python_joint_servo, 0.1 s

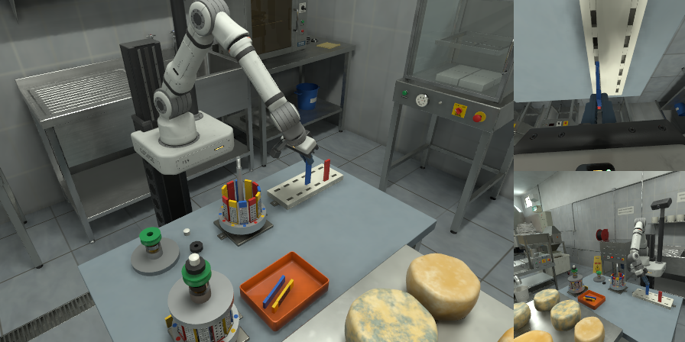R joints -11 32 106 44 45 68, 570 210 143, -1 50 -87, -100 -1 0, 7. Torso joints 540. Base. Camera 1273 -574 777, -66 52 -54, 64 77 -4
arm.servo_j([-0.191, 0.566, 1.848, 0.765, 0.787, 1.182])
arm.gripper.move(0.007)
torso.move(0.540)
base.move(0.000, 0.000, 0.000)

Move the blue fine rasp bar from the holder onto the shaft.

arm.servo_j([-0.145, 0.502, 1.823, 0.655, 0.965, 1.084])
arm.gripper.move(0.000)
